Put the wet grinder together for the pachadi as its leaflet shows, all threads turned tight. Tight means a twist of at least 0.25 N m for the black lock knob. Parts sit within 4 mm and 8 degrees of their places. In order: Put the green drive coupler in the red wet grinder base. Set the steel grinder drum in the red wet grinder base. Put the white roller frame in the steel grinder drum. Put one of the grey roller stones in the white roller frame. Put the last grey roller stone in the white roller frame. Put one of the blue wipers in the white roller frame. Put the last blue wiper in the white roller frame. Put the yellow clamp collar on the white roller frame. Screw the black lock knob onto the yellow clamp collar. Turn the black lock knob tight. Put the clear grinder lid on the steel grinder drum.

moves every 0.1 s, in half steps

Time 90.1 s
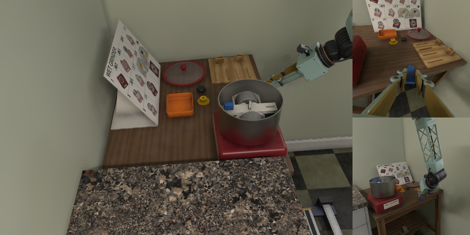C543 R577702501431568525539506592029e639536433

hold
hold
R500500500500500500512
hold
hold
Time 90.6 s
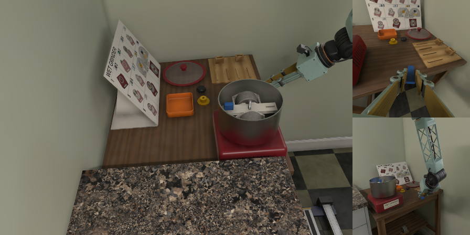C543 R578702501431568525539506592030e639536433

hold
hold
hold
R502484500
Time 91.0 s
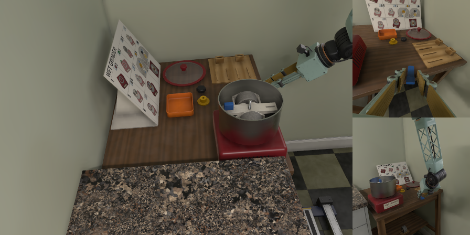C543 R578702501431568525539506592041e639536433

R506452499
R512434496497504505493
R515448494490512514500
R516474496483518525500
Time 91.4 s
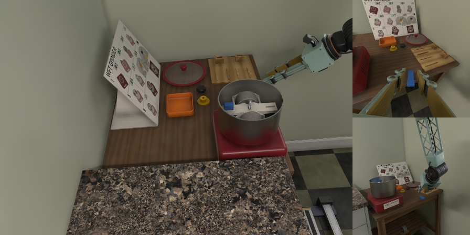C543 R580691500429565527545512589041e642528430

R514490496479524536500
R510496497478528542500
R510500497478530542500
R512500496478530542500
